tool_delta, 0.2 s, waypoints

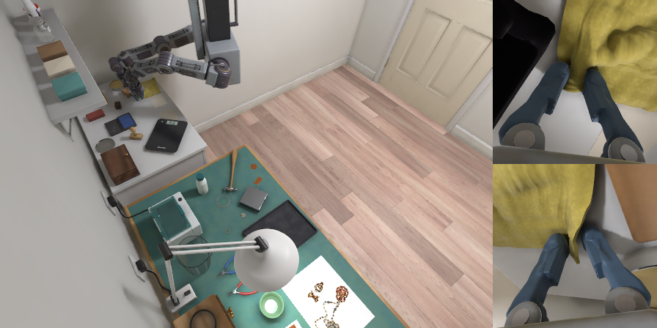R -699 1105 1410, 15 96 23, -80 25 -55, 12. L -631 1106 1297, -11 98 17, 83 0 56, 12. Base. Camera 1182, 0 81 59, 100 1 0

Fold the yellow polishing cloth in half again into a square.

R500502499496501501506 L499497502500500500510
